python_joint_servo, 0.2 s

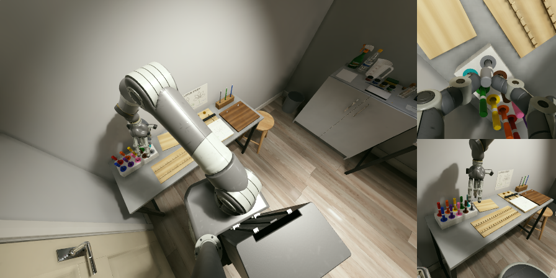R joints -26 48 3 88 -15 54 -140, 586 301 935, -5 2 -100, -90 43 5, 12, tips 0 -20 175, 30 105 172, 0 15 177, -30 100 175. Torso joints 848. Base. Camera 3 130 1702, 48 -21 -85, -40 -92 0
arm.servo_j([-0.461, 0.833, 0.058, 1.536, -0.256, 0.944, -2.445])
arm.gripper.move(0.012)
arm.move_thumb(0.000, -0.020, 0.175)
arm.move_index(0.030, 0.105, 0.172)
arm.move_middle(0.000, 0.015, 0.177)
arm.move_ring(-0.030, 0.100, 0.175)
torso.move(0.848)
base.move(0.000, 0.000, 0.000)

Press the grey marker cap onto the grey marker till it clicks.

arm.servo_j([-0.491, 0.848, 0.061, 1.505, -0.260, 0.959, -2.419])
arm.gripper.move(0.000)
arm.move_thumb(0.000, -0.009, 0.172)
arm.move_index(0.030, 0.105, 0.171)
arm.move_middle(0.000, 0.000, 0.171)
arm.move_ring(-0.030, 0.097, 0.175)
